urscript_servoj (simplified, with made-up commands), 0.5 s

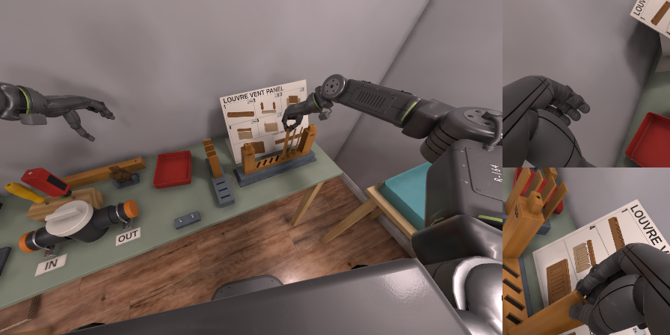R joints 90 53 -97 77 120 -50 -45, 607 -245 1017, 3 7 -100, 55 83 8, 0, tips 14 33 104, 20 45 105, 5 44 105, -9 36 47, -18 35 43. L joints 62 68 -42 101 82 -66 2, 563 327 1141, 16 -8 -98, -89 42 -18, 66, tips 12 0 104, 18 -78 106, 3 -79 105, -11 -79 102, -23 -80 90. Torso joints 769. Base. Head -10 52. Camera 129 -13 1432, 60 -11 -79, -18 -98 0
right: servoj([1.5649, 0.9170, -1.6972, 1.3364, 2.0972, -0.8715, -0.7832])
right: rq_move(255)
right: set_thumb([0.014, 0.033, 0.104])
right: set_index([0.020, 0.045, 0.105])
right: set_middle([0.005, 0.044, 0.105])
right: set_ring([-0.009, 0.036, 0.047])
right: set_little([-0.018, 0.035, 0.043])
left: servoj([1.0892, 1.1884, -0.7329, 1.7547, 1.4352, -1.1539, 0.0313])
left: rq_move(47)
left: set_thumb([0.012, 0.000, 0.104])
left: set_index([0.018, -0.078, 0.106])
left: set_middle([0.003, -0.079, 0.105])
left: set_ring([-0.011, -0.079, 0.102])
left: set_little([-0.023, -0.080, 0.090])
set_torso([0.769])
set_base([0.000, 0.000, 0.0000])
set_head([-0.1760, 0.9064])

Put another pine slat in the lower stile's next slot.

right: servoj([1.5423, 0.9107, -1.6725, 1.3069, 2.1193, -0.8921, -0.8767])
right: set_thumb([0.018, 0.072, 0.078])
right: set_index([0.014, 0.023, 0.092])
right: set_middle([0.003, 0.022, 0.090])
left: set_thumb([0.012, 0.001, 0.105])
left: set_middle([0.004, -0.079, 0.105])
left: set_ring([-0.010, -0.079, 0.102])
left: set_little([-0.024, -0.080, 0.090])
set_base([0.000, 0.000, 0.0003])
